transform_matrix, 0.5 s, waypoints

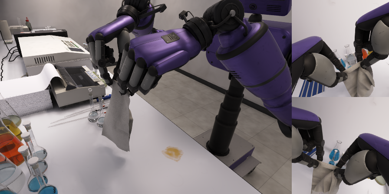R 1025 54 320, 16 36 -92, 97 11 22, 0, tips 27 72 215, 29 97 217, 11 79 110, -18 75 98, -39 73 89. L 1014 150 321, 28 -34 -90, -96 -2 -29, 0, tips 26 -68 217, 29 -95 220, 11 -77 121, -17 -71 107, -38 -71 96. Camera 1256 593 583, -50 -71 -50, -83 56 4
right matrix: -0.178 0.970 0.164 1.025 0.926 0.109 0.361 0.054 0.332 0.216 -0.918 0.320; gripper: 0.000; thumb: 0.027 0.072 0.215; index: 0.029 0.097 0.217; middle: 0.011 0.079 0.110; ring: -0.018 0.075 0.098; little: -0.039 0.073 0.089
left matrix: -0.078 -0.958 0.276 1.014 -0.941 -0.021 -0.337 0.150 0.328 -0.286 -0.900 0.321; gripper: 0.000; thumb: 0.026 -0.068 0.217; index: 0.029 -0.095 0.220; middle: 0.011 -0.077 0.121; ring: -0.017 -0.071 0.107; little: -0.038 -0.071 0.096

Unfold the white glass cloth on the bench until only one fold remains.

right matrix: -0.225 0.960 0.166 1.019 0.924 0.157 0.348 0.058 0.308 0.231 -0.923 0.348; thumb: 0.030 0.096 0.206; index: 0.033 0.072 0.207; little: -0.038 0.073 0.089
left matrix: -0.119 -0.957 0.263 1.010 -0.944 0.026 -0.330 0.175 0.309 -0.287 -0.907 0.350; gripper: 0.012; thumb: 0.026 -0.051 0.218; index: 0.026 -0.113 0.219; middle: 0.011 -0.076 0.130; ring: -0.017 -0.070 0.115; little: -0.037 -0.068 0.104
